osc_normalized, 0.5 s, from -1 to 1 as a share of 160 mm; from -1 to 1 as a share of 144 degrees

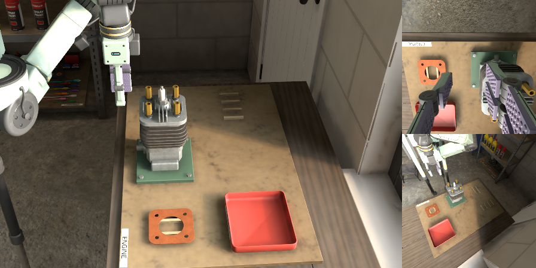R 500 -50 311, -1 -1 -100, 0 100 -1, 42. Base. Camera 593 -1036 1005, 7 76 -64, 100 -7 2

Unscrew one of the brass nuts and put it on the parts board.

[0.289, 0.657, 0.007, 0.000, -0.002, 0.000, 0.65, 0.000, 0.000, 0.000]
